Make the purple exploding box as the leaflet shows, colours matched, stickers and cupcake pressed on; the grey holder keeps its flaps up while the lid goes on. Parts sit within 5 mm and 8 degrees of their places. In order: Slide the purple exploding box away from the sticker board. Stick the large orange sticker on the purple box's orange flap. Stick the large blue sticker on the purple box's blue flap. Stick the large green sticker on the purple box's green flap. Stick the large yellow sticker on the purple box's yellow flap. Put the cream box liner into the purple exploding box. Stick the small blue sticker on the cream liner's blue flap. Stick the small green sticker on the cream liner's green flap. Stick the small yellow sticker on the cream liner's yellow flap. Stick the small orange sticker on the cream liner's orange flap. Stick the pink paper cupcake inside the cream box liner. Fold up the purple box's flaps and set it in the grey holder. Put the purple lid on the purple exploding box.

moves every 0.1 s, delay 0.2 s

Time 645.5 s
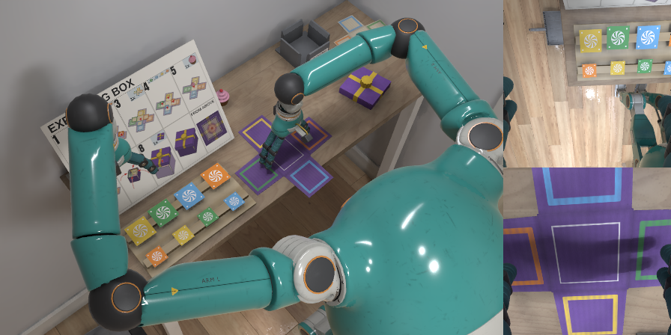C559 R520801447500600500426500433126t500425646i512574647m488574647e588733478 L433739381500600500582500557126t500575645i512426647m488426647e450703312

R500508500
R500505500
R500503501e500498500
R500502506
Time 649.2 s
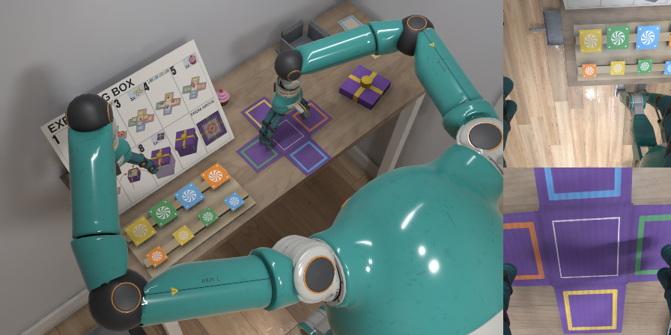C559 R521799464500600500423500436126t500425646i512574646m488574646e593732480 L433739381500600500582500557126t500575645i512426647m488426647e450703312

R534494534499502500500t500510500i500489500m500489500 L513515511499511503500t500490500i500511500m500511500
R534499536t500507500i500488500m500488500 L512515511499511503500t500493500i500511500m500511500
R533500536500501500500t500505500i500488500m500488500 L511515511499511503500t500495500i500511500m500511500
R534500536500502500500t500505500i500488500m500488500e533495500 L511514510499512503500t500495500i500511500m500511500
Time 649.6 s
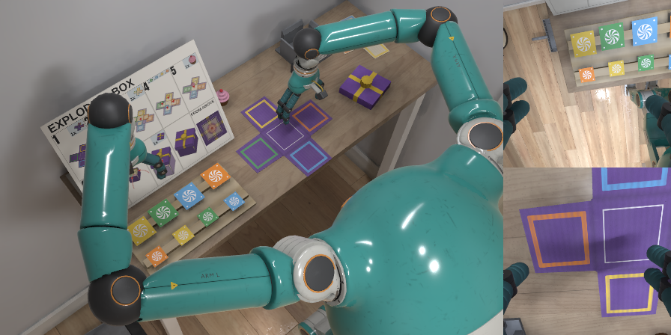C559 R533793477499600500422499438106t500438646i512560647m488560647e608728482 L438745386496600499590504543106t500562646i512439647m488439647e449702314

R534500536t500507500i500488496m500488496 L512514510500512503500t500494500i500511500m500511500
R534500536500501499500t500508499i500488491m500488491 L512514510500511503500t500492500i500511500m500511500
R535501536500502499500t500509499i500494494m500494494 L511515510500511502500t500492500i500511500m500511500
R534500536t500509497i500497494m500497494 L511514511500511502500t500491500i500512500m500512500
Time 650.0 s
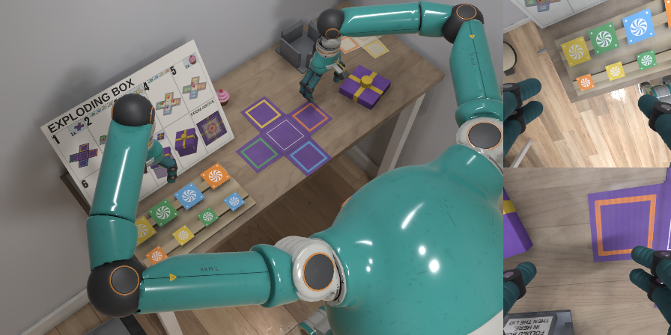C559 R548793493499600500421499439084t500445646i512545646m488545646e622727483 L443751390491600499596509526086t500556646i512452647m488452647e449701317

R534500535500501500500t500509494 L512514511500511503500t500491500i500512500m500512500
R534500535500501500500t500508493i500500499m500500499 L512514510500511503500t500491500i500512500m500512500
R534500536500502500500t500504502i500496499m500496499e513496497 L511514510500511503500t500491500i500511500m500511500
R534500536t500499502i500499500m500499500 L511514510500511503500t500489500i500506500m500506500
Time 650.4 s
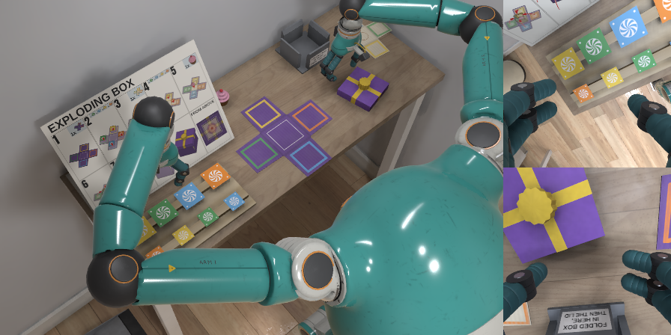C559 R563793510500600499420499441064t500456643i512537638m488537638e632727482 L448758395487599500599513510062t500545646i512466647m488466647e448701321

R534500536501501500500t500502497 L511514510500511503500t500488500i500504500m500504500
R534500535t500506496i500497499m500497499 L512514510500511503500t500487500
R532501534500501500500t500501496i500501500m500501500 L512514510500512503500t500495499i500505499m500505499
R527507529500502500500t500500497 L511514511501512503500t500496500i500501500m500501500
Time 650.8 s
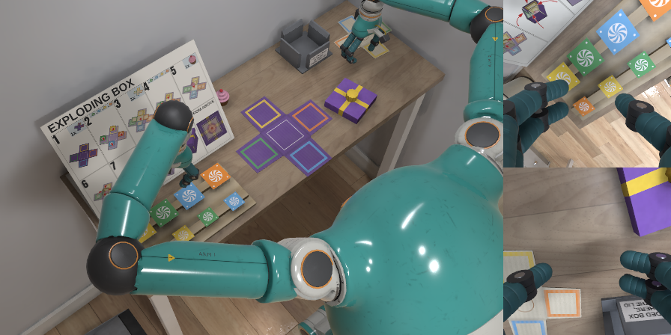C559 R578793526499600500418499442059t500460642i512536637m488536637e637727480 L453764400482598502598518493040t500533646i512476647m488476647e448700325

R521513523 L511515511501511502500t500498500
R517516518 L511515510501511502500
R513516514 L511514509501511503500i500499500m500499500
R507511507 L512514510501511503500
